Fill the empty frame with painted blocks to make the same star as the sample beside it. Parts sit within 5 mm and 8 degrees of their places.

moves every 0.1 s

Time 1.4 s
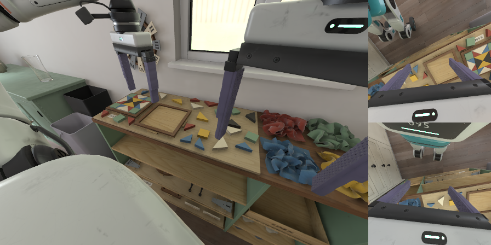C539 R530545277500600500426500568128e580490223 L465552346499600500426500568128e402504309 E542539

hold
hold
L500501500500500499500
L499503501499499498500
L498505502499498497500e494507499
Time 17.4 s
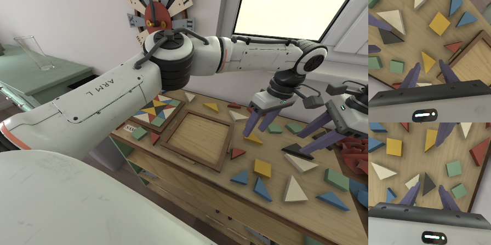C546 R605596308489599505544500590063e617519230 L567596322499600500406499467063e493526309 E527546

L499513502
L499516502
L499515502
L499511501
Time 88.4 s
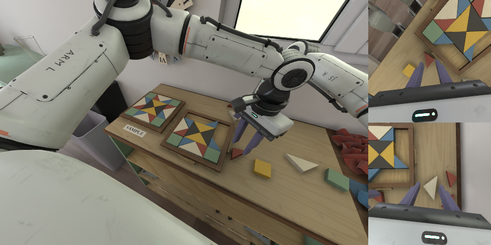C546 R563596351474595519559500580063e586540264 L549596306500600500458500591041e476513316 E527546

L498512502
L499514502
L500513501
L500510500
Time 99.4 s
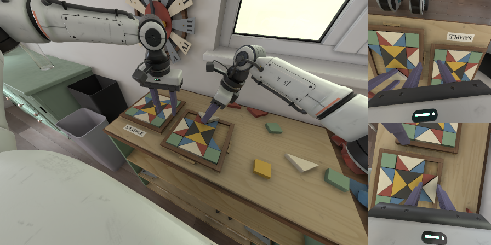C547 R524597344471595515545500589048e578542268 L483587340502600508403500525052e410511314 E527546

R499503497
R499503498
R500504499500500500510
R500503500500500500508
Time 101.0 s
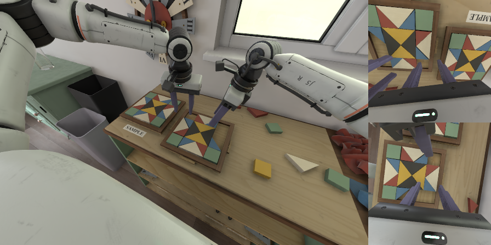C547 R534594337475596514546499589063e588540263 L502592349504598520403499525052e428509320 E527546

R541500472497500495500 L550500522510500497500e542499506
R542500471497500495500 L549500522510500497500e543500504
R543500471497500496500 L548500522510500497500e542502502
R543500471497500495500 L549499522510501497500e542504500
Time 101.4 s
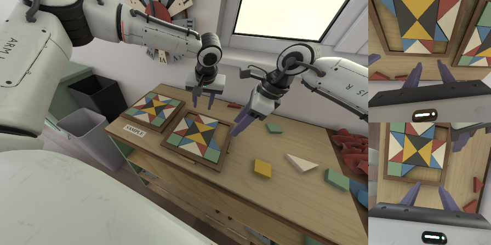C546 R552594324482598511546499589063e602539253 L524593359508594534403499525052e447509322 E527546

R543501471496500495500 L548499523510501497500e543506497
R542500471496500495500 L548499523510500497500e543509495
R543500471497500495500 L548500523510500497500e544513494
R543500472497500495500 L549500523510500497500e544515491
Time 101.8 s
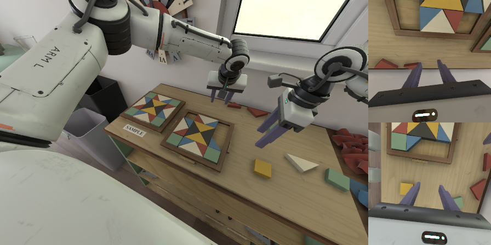C547 R571594311489599507546499589063e613538241 L545592368511588546403499525052e467513320 E527546

R543501472497500495500 L548501522510500497500e544518488
R542501472497501495500 L544503521509500497500e541521487
R541501472497501495500 L537505518508500497500e535522487
R538502474497500496500 L526505513506500498500
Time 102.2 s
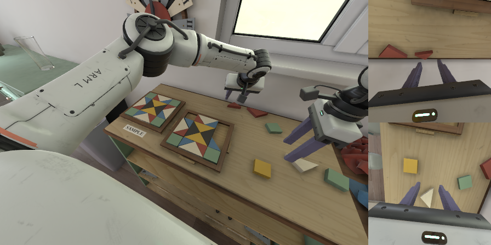C546 R589594299496600503547499588063e621538229 L564594376514581557403500525052e485523314 E527546

R533504478497500497500 L515505509504501499500
R523505485498500497500 L506502506
R513504490 L502501502
R506502495
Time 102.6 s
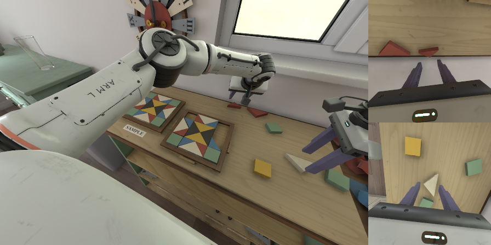C547 R600596292500600501547500588063e624538221 L568595379515579559403500525052e489526312 E527546

hold
hold
hold
L498505501501499500500
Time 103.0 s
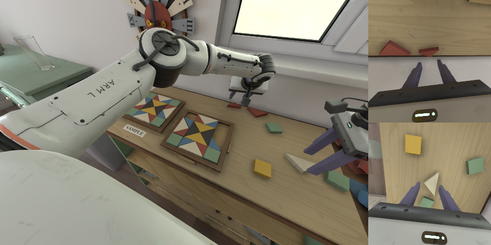C547 R600596291500600500547500588063e624538220 L568595379515579559403500525052e489526312 E527546

L496510501
L497513501
L498512501
L499510500
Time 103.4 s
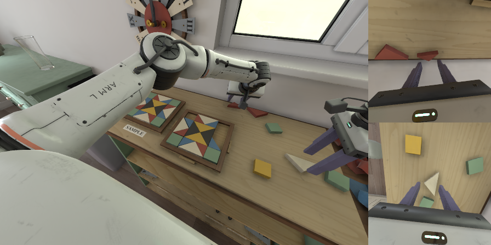C547 R600596291500600500547500588063e624538221 L567600379515579560403500525052e489528313 E527546

L500506500500500500486
hold
hold
hold
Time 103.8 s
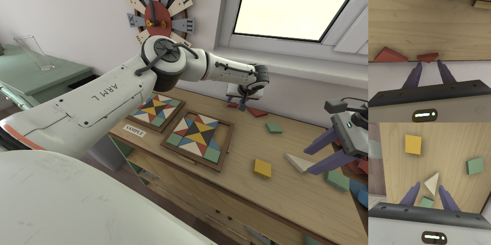C546 R600596291500600500547500588063e624538221 L567602379515579560403500525052e489529313 E527546

hold
hold
L500500499
L499500495
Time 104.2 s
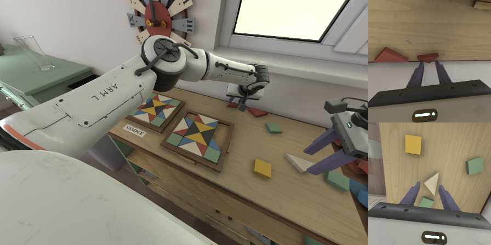C546 R600596291500600500547500588063e624538221 L567602379515579560403500525038e489529313 E527546

L497500491
L496500485
L495501481e494486501
L495501483
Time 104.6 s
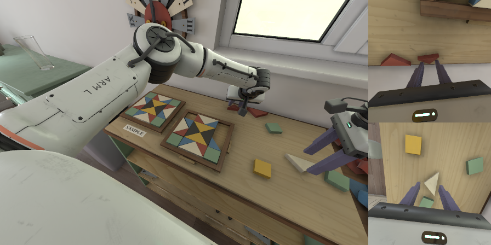C546 R600596291500600500547500588063e624538221 L565602372515578560403500525038e486525314 E527546

L497500488
L499498496
L500496501
L500493502499500500500
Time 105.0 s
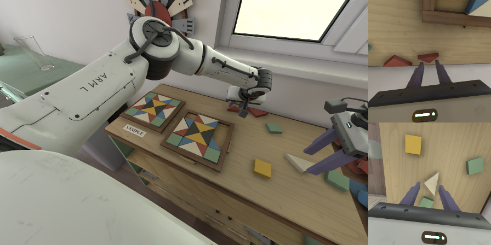C546 R600596291500600500547500588063e624538221 L565601370515579560403500525038e485523314 E527546

L500489501499501500500
L501483500499505500500
L503481498497510501524
L504485497495518502500
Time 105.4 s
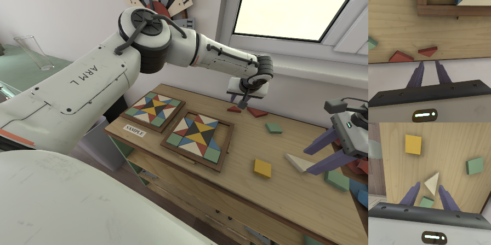C546 R600596291500600500547500588063e624538221 L565594370521581555406500535038e482520315 E527546

L504492496494524503500
L505498495493529504500e482505511
L506503494493531506500
L506506495494529506500
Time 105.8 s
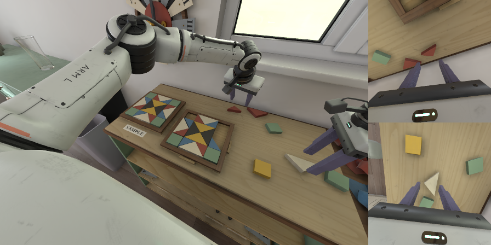C546 R600596291500600500547500588063e624538221 L568593368534588534430499571062e475522320 E527546

L505508495495525505500
L503508497497518504500
L502506498498512503500
L501503499
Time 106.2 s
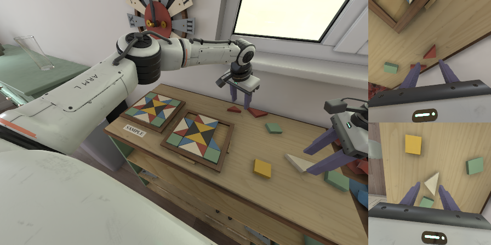C546 R600596291500600500547500588063e624538221 L569596366536591521449500586062e476529320 E527546

hold
hold
L500500500
L500501500
L500506501500501500500
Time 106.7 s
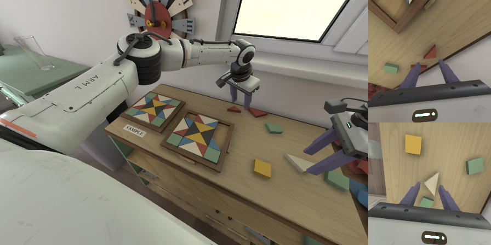C546 R600596291500600500547500588063e624538221 L569596366536591521449500586062e477529320 E527546

L501511502
L501514502501501500500
L501513501
L500510500
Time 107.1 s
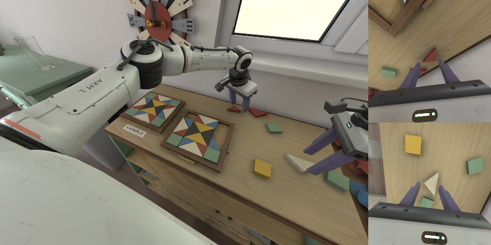C546 R600596291500600500547500588063e624538221 L569602367536591522450499587062e477532320 E527546

L500506500
hold
hold
L500500501500500500480
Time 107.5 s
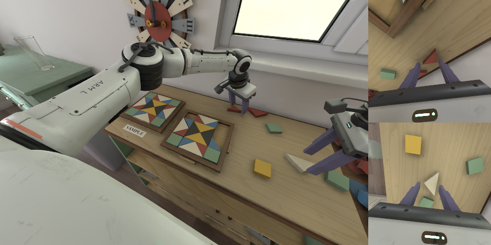C546 R600596291500600500547500588063e624538221 L569603367536591522450499587062e477533320 E527546

hold
hold
hold
hold
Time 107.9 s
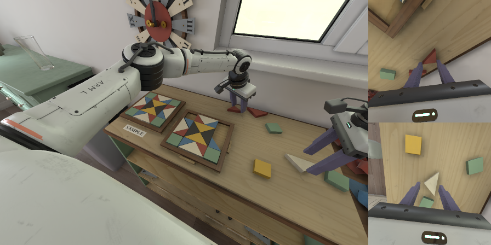C546 R600596291500600500547500588063e624538221 L569603367536591522450499587047e477533320 E527546

hold
L500499500
L500494500
L500488499
L499482499e499487499
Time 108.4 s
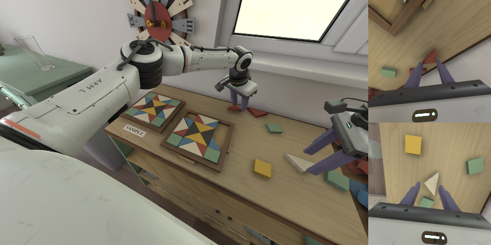C546 R600596291500600500547500588063e624538221 L569600367536591522450499587047e477532320 E527546

L498480497499499500500
L493484490499496500500
L487491482500492500500
L479496475500489500500
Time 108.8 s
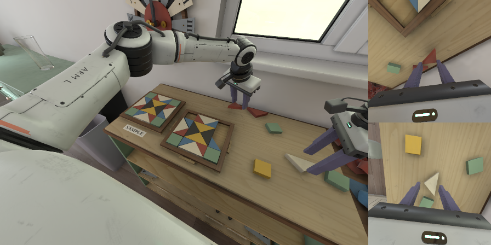C547 R600596291500600500547500588063e624538221 L565594361535590525443499582047e472525321 E527546

L474500467499486500500e474474502
L471501463499484500500
L470501461499483501500
L470501461499483501500
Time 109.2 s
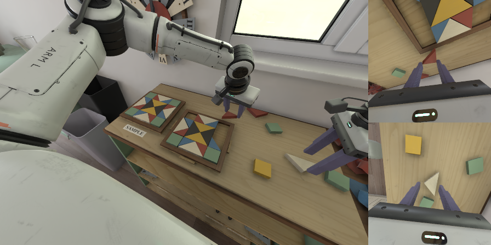C546 R600596291500600500547500588063e624538221 L552594345528590532425500566047e462513321 E527546

L470502462499483501500e492478493
L473503466499485501500e496480492
L477504470499487501500
L484504479500491501500
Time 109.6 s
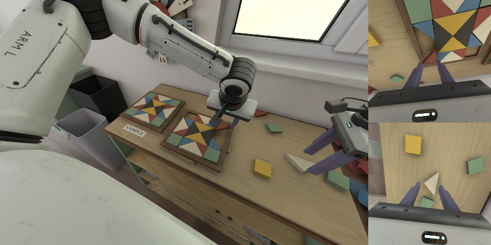C546 R600596291500600500547500588063e624538221 L541595332521591537413500549047e459505319 E527546

L490503487500494500500
L495502494
hold
hold
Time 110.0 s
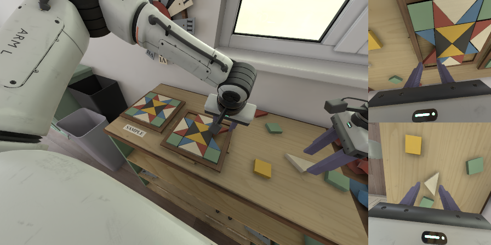C547 R600596291500600500547500588063e624538221 L539596329519591538411500546047e459504318 E527546

hold
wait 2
R500504501 L501502500
R501509501 L501504500
R501511501 L500505501
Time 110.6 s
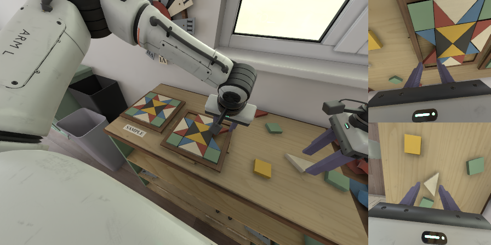C546 R600598292500600500547500588063e624539221 L540596330519591538411500546047e459505318 E527546

R501511501 L499505501
R500510501 L499505500
R500508501 L499504500
R500506500 L499502500
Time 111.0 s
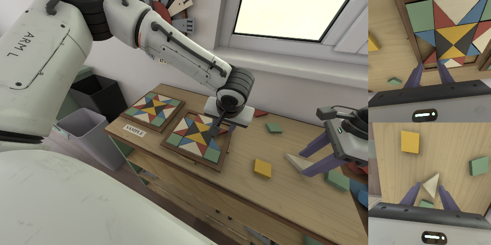C547 R600602292500600500547500588063e624541221 L539598330519591538411500546047e460506319 E527546

R500504500500500500480 L500502500500500500510
R500502500 L500501500500500500508
hold
hold
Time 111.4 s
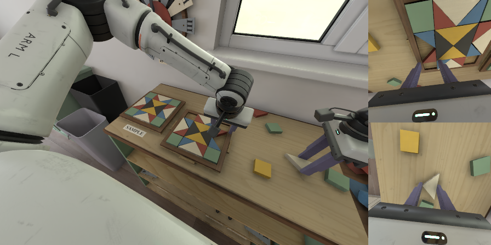C546 R600603292500600500547500588048e624541221 L539599330519591538411500546057e460506319 E527546

R500499500
R500494500 L500496500
R499488500 L499493500
R498482501500501500500 L495489501499504501500
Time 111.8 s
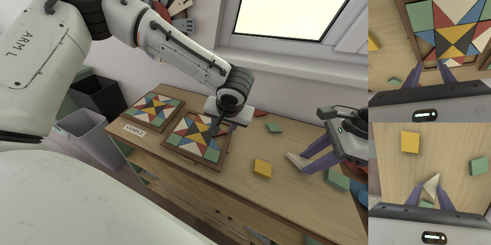C547 R600601292500600500547500588048e624540221 L539597330520591538411500546055e459506319 E527546

R496480501500503500500 L490488502498509502508
R489484504500508500500 L482491503496516502500
R479492507499514499500 L475495503495522503500e458504505
R468496513499521499500 L471498504495526505500
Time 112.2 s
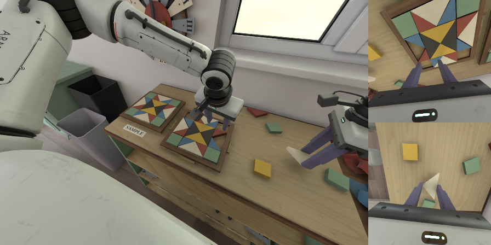C546 R595594294500600500557500582048e622538225 L532593331524593528424500565062e445506320 E527546

R460499515500527500500 L469500504495528506500
R455500516501530501500 L468501504495529507500
R453501517501531500500 L468500505496529507500
R453500517500531500500 L468499504497529507500
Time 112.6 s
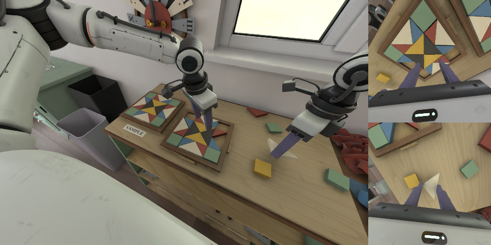C546 R576594301501600500586499551048e615537238 L518593333523597511457500590063e429512322 E527546

R453500518500532500500 L468497504498529507500e480506497
R454500517501532501500e473494531 L471493504499526507500
R454500517501532501500 L475489503500523507500
R454500517501532500500 L483489502500516505500
